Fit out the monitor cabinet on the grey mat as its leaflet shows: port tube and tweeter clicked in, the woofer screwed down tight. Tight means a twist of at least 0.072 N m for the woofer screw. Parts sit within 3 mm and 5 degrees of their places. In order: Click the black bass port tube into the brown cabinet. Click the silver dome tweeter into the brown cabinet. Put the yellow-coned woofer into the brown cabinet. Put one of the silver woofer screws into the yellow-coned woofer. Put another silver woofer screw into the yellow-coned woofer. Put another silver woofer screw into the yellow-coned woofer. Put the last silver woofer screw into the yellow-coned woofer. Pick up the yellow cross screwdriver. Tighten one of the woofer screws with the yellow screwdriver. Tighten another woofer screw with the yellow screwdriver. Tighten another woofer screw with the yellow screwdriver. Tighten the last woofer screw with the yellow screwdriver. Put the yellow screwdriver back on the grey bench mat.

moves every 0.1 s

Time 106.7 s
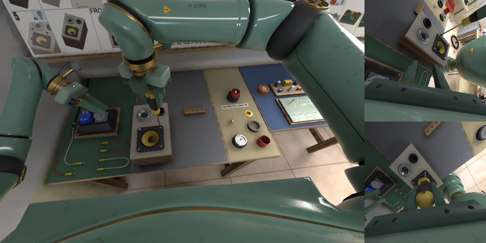C559 R478580315500600500594499466031e551530316 L428603324573566481526447419040e391582264 E495559

R499499500500439500500
R499499500500439500500
R499499499500439500500
R499499499500439500500
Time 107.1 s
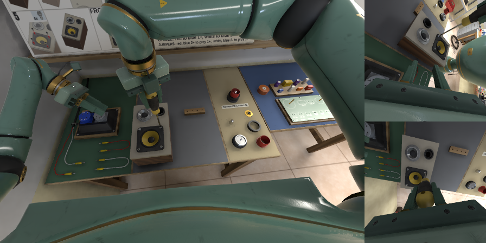C559 R478580315501600500579500561031e550523315 L428603324573566481526447419040e391582264 E495559

R499499498500439500500
R499499498500439501500e500492499
R500499498500439500500
R500499499500439500500
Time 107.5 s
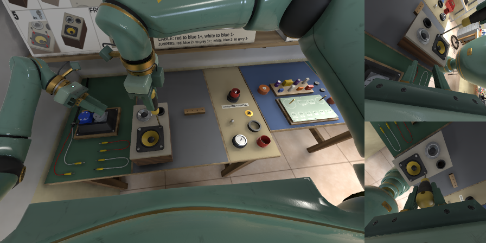C559 R478580314500600500502500600031e550518315 L428602324573566481526447419040e390582264 E495559

R500499498500439500500
R500499497500439500500
R501499497500439500500
R501499498500439500500
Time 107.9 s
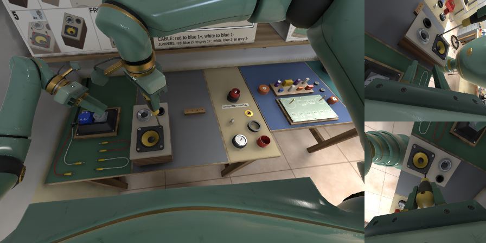C559 R478580313500600500423500564031e550514314 L428602324573566481526447419040e390582264 E495559

R502500498500439500500e501496498
R502502499500447500500
R501503499500488500500
R499502500500534500500
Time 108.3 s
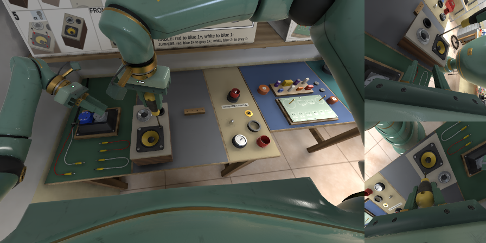C559 R478581313500600500404500528031e550513314 L428602324573566481526447419040e390582264 E495559

R498501501500557500500
R498500501500561500500
R499500502500561500500e502513503
R500500502500561501500
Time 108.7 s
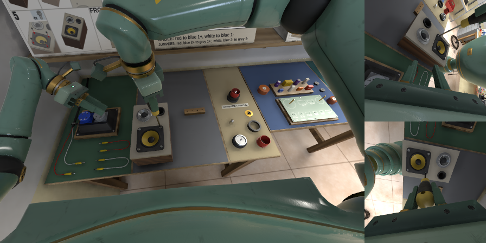C559 R477581314500600500460500592031e549516314 L428602324573566481526447419040e390582264 E495559

R501500502500561501500
R501500501500561500500
R501500501500561500500
R501500501500562500500
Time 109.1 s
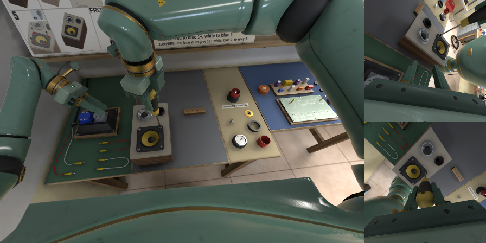C559 R478581314500600500536500593031e550520315 L428602324573566481526447419040e390582264 E495559

R502500501500562500500
R502500500500561500500
R502500499500561500500e502516502
R502501499500561500500
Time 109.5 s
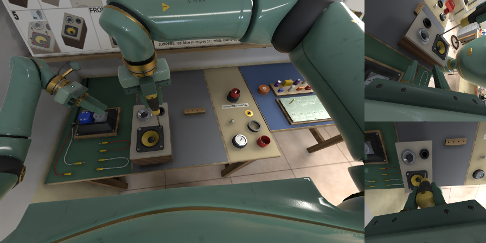C559 R478581315500600500596500530031e551525316 L428602324573566481526447419040e390582264 E495559

R502501499499561500500
R501501499499561500500
R501501498499561500500
R501501498500561500500
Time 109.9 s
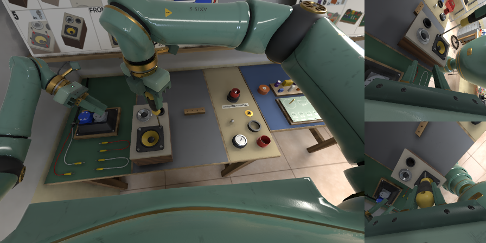C559 R479581315500600500583500444031e551531316 L428602324573566481526447419040e390582264 E495559

R501501498500561500500
R500501498499561500500e498519499
R500501498499561501500
R499501497500558501500
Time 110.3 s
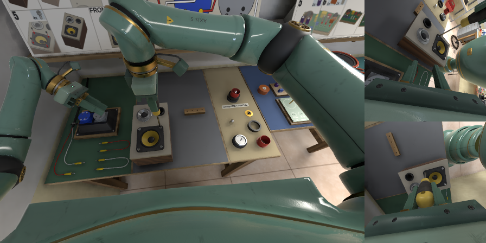C559 R479581314501600500498500400031e550538316 L428602324573566481526447419040e390582264 E495559

R499501498500537501500
hold
hold
hold
R499498499
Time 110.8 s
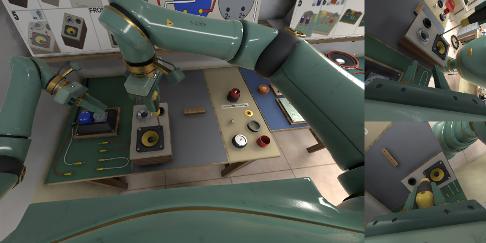C559 R479581314501600500475500403031e549540316 L428602324573566481526447419040e390582264 E495559

R500495499500495501500
R500495500500475501500
R500498500500453501500
R501499501500441500500e502486501
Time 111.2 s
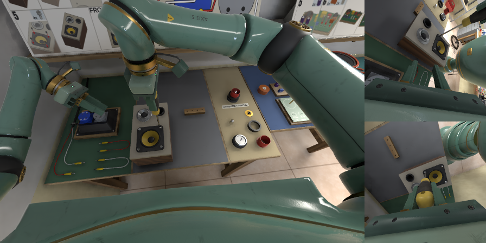C559 R479580314500600500510500401031e550537316 L428602324573566481526447419040e390582264 E495559

R500499502500439500500
R500499501500439500500
R500499501500439500500
R499499501500439500500
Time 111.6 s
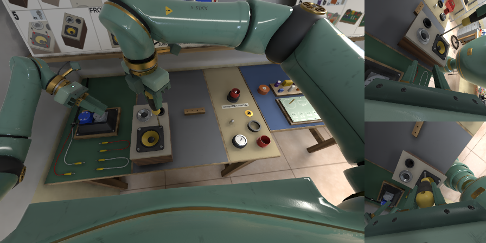C559 R479580315500600500584500446031e551530316 L428602324573566481526447419040e390582264 E495559

R499499500500439500500
R499499500501439500500
R499499500500439501500
R498499499500439500500e500492499
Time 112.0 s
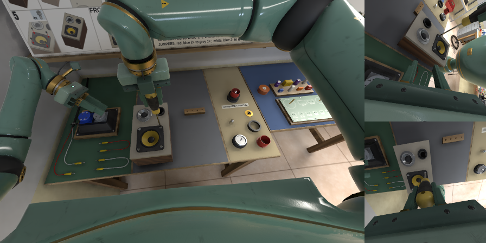C559 R478580315500600500595500531031e551524316 L428602324573566481526447419040e390582264 E495559

R498499499500439500500
R499499498500438500500
R499499498500438500500
R499499498500439500500
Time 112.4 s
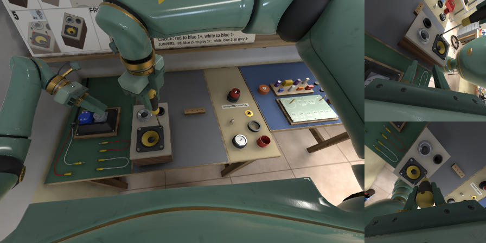C559 R478580314500600500545500589031e550519315 L428602324573566481526447419040e390582264 E495559

R500499498500439500500
R500499498500439500500
R501499498500439500500
R501499497500439500500
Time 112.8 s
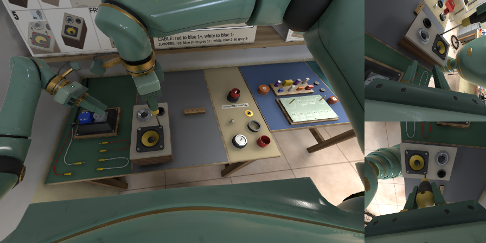C559 R478580314500600500449500586031e550515314 L428602324573566481526447419040e390582264 E495559

R501499497500439500500
R501501498500439500500
R502502499500447499500
R501502499500488500500e500504501 Le500499500
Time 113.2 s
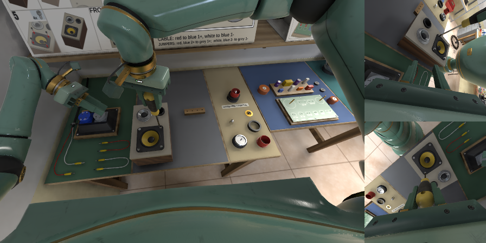C559 R478581313500600500402500518031e550512313 L428602324573566481526447419040e390582264 E495559

R500502500500533500500
R499501501500557500500
R499501502500562500500
R499501502500562500500
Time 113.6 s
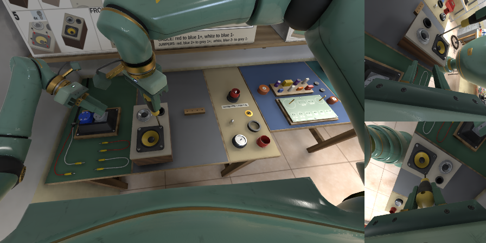C559 R478581313500600500433500574031e549515314 L428602324573566481526447419040e390582264 E495559

R500501502500561500500
R500501502500561500500e501511502
R501501501500561500500
R501501501501561500500
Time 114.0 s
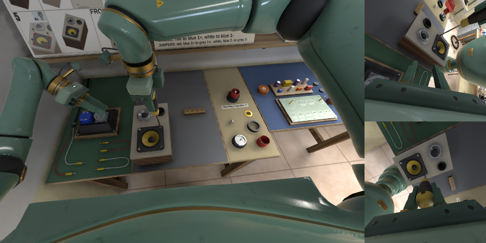C559 R477582314500600500504500600031e550520315 L428603324573566481526447419040e391582264 E495559

R502501501500561500500
R502500501500561500500e502515503
R502500500500562500500
R502500500500562500500
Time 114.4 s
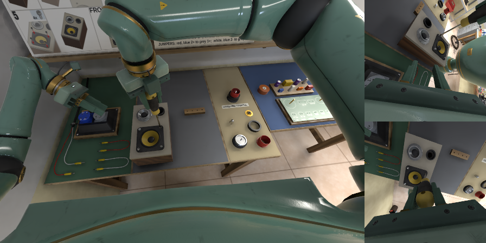C559 R478581315500600501587500550031e550524316 L428602324573566481526447419040e390582264 E495559

R502500500499561500500 L500498500500500500500
R502500499500561500500
R502500498500561500500
R502500498499561500500
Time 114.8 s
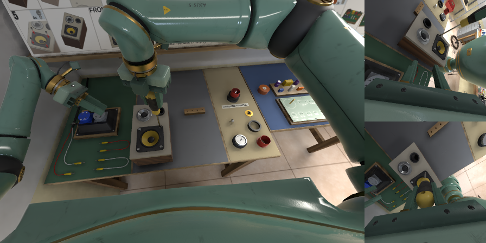C559 R479581315500600501593500464031e551529316 L428602324573566481526447419040e390581264 E495559

R501500498499561500500e500519500 L501500499
R501500498499561500500
R500500497500561500500
R500501497500561501500
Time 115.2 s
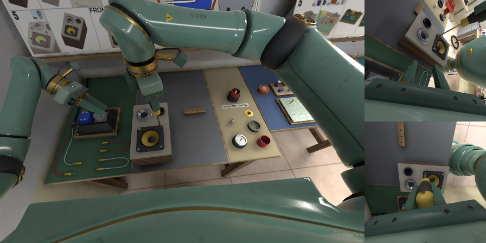C559 R479581314501600500530500405031e550536316 L428602324573566481526447419040e390582264 E495559

R500500498500557501500
R499500499499536501500
R499500499499514501500
hold
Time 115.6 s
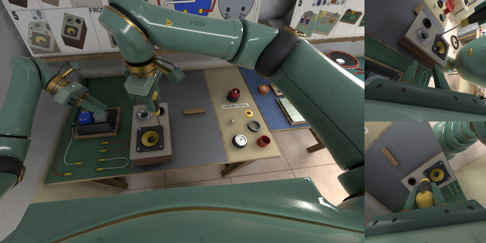C559 R479581314501600500476500403031e549540316 L428602324573566481526447419040e390582264 E495559

hold
R500498499
R500496499499495501500
R500496500499475501500
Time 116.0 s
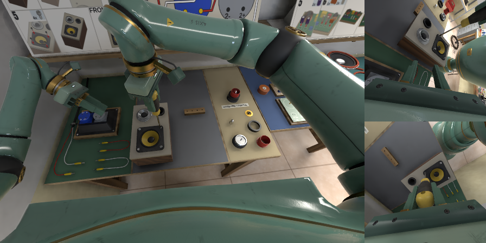C559 R479580314500600500478500402031e550540316 L428602324573566481526447419040e390582264 E495559

R500498501500453500500
R501499501501442500500
R500499502500439500500e502486500
R500499502500439500500
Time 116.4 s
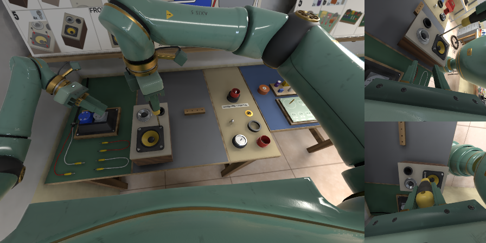C559 R479580314500600500553499415031e551534316 L428602324573566481526447419040e390582264 E495559

R499499501500439500500
R499499501500439501500
R499499501500439500500
R499499500500439500500
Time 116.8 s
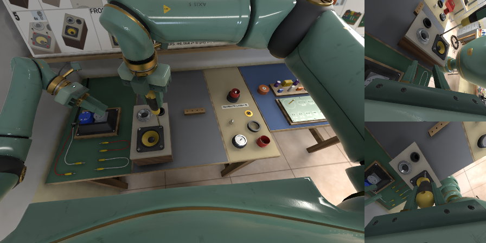C559 R478581315501600500599499488031e551527316 L428603324573566481526447419040e390582264 E495559

R498499499500439500500
R498499499500438501500e499490499
R499499499500439501500
R500499498500439500500
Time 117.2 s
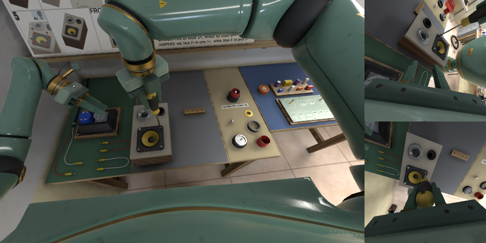C559 R478581315500600500579500561031e550522315 L428602324573566481526447419040e390582264 E495559

R499499498500439500500
R499499498500439500500
R500499498500439500500
R501499498500438500500
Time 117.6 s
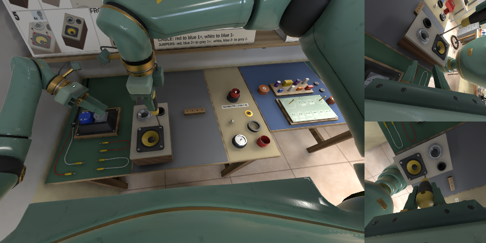C559 R477581314500600500491500600031e550517314 L428602324573566481526447419040e390582264 E495559

R500499497500439500500e501495499
R501499497500439500500
R501499498500439500500
R502500499500439500500
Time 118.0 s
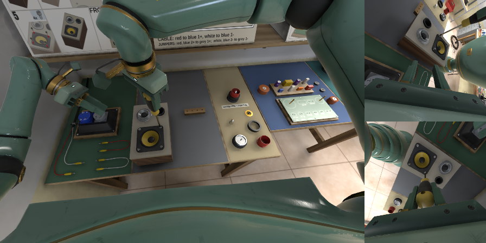C559 R478580313500600500417500555031e550514314 L428602324573566481526447419040e390582264 E495559

R502502498500447500500
R501502499500488500500
R499502500500533500500
R498502501500557500500
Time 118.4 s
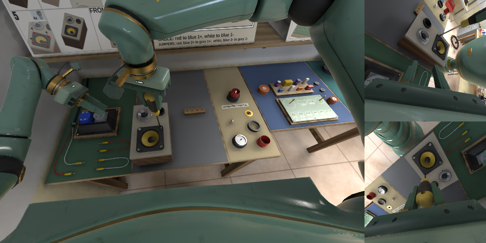C559 R478581313500600500407500537031e550513314 L428602324573566481526447419040e390582264 E495559

R498501501500561500500
R499501502500561500500e502513503
R500501502500561501500
R501501502500562501500
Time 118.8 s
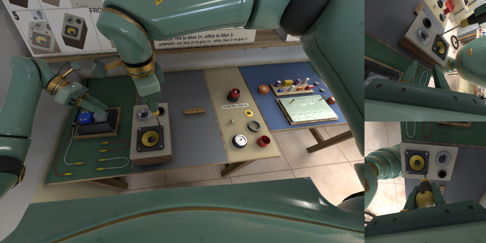C559 R477581314500600500469500595031e549518315 L428602324573566481526447419040e390582264 E495559

R501501502500562500500
R501501501500562500500
R501501501500562500500
R502501501500561500500
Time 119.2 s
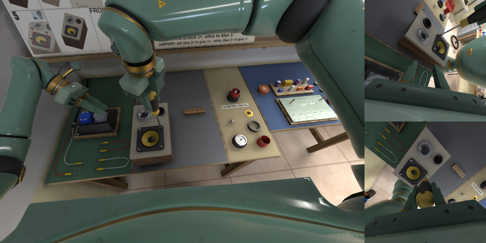C559 R478581315500600500556500583031e550521315 L428602324573566481526447419040e390582264 E495559

R502501501500561500500e501515502
R502501500500562500500
R502501500500562500500
R502501499499562500500
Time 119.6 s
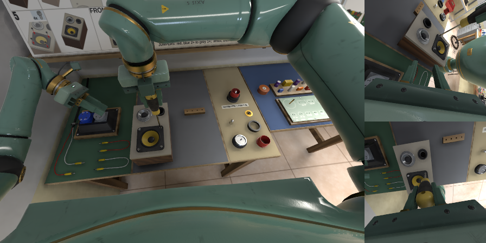C559 R478581315500600501598500520031e550527316 L428602324573566481526447419040e390582264 E495559

R502501499499562500500
R502501498500561500500
R502501498500561501500e501520500
R501501498499562501500
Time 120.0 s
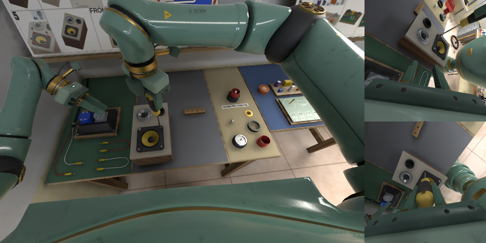C559 R479582315501600501570500428031e551533316 L428602324573566481526447419040e390582264 E495559

R501501498499562501500
R500501498499561501500
R499501498499557501500
R499501498500536501500
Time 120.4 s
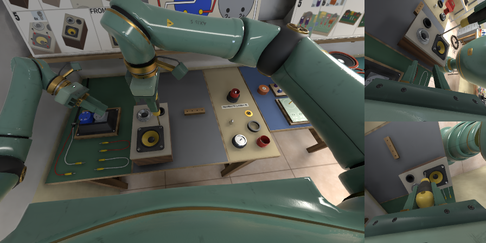C559 R479582314501600500499500400031e550539316 L428603324573566481526447419040e390582264 E495559

R499501499500514501500
hold
hold
R500498499
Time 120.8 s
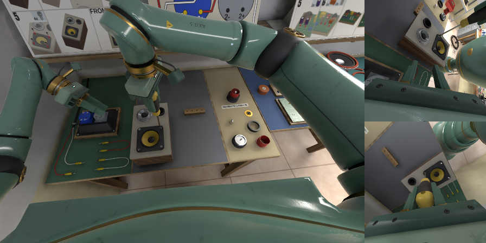C559 R479582314501600500476500403031e549540316 L428603324573566481526447419040e390582264 E495559

R500496499500495501500
R500495500500475501500
R500497501500452501500
R501499501500441500500
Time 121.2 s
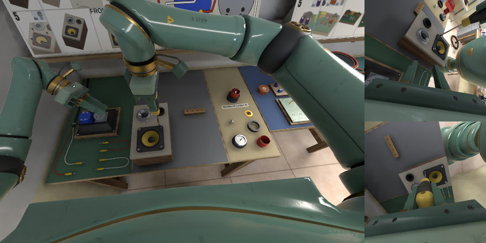C559 R479581314500600500512500401031e550537316 L428603324573566481526447419040e390582264 E495559

R500500502500439500500e501486501
R500499501500439500500
R499499501500439500500
R499498501500440500500
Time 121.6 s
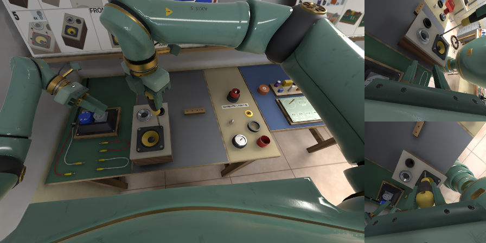C559 R479581315500600500585500447031e551530316 L428602324573566481526447419040e390582264 E495559

R499499500500439500500
R499499500500439500500
R498499500500439500500e500490499
R498499499500439501500
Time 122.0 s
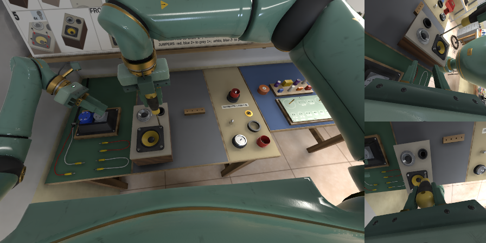C559 R478581315501600500598499522031e550524316 L428602324573566481526447419040e390582264 E495559

R499499499500439501500
R499499498501439500500
R499499498501439500500
R499499498500438500500
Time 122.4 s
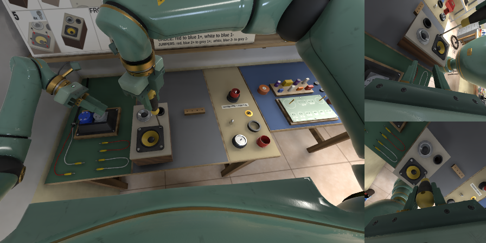C559 R477580314500600501534499594031e550519315 L428602324573566481526447419040e390582264 E495559

R500499498500439500500
R501499498500439500500
R501499497500439500500
R501499497500439500500e501495499
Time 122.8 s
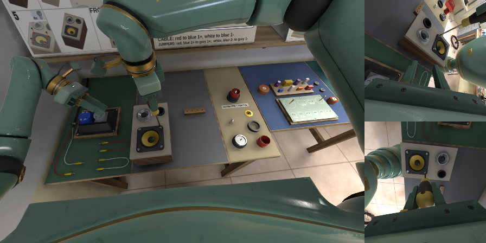C559 R478580314500600500448499585031e550515314 L428602324573566481526447419040e390582264 E495559

R501500497500439500500
R502501498500438499500
R502501499500443499500
R501501499500464500500
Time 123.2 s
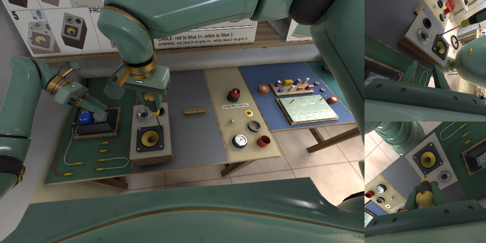C559 R478581313500600500401500514031e550512313 L428602324573566481526447419040e390582264 E495559

R501500499500486500500
hold
hold
R499501500500523500500
